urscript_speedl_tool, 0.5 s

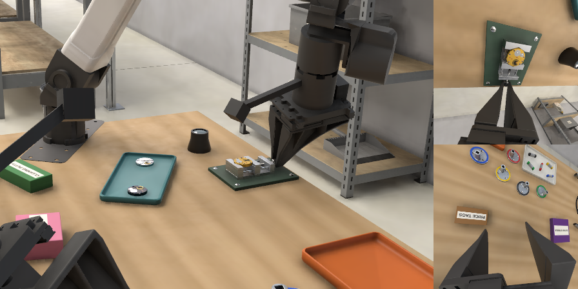R -71 284 426, 60 79 9, 68 -44 -59, 75. L 103 376 966, -2 96 28, -45 -25 85, 9. Camera 397, 1 35 94, 100 -4 0

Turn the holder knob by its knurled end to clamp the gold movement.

speedl(in_tool([0.000, 0.000, 0.000, 0.00, 0.00, 0.00]), a=5) # right
rq_move(0) # right
speedl(in_tool([0.000, 0.006, 0.002, 0.92, 0.01, -0.11]), a=5) # left
rq_move(234) # left
